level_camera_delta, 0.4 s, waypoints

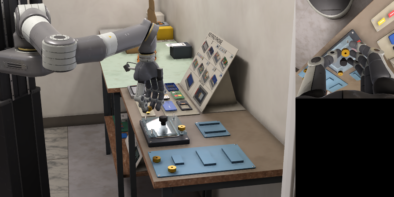R -12 622 1759, 0 100 0, 57 0 82, 23, tips 0 -22 175, 30 21 177, 0 24 178, -30 20 177. Camera 1523, -1 32 95, 100 2 0

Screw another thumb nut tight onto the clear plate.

R498511516500470500485t500504498i500500500m500494498r500500500
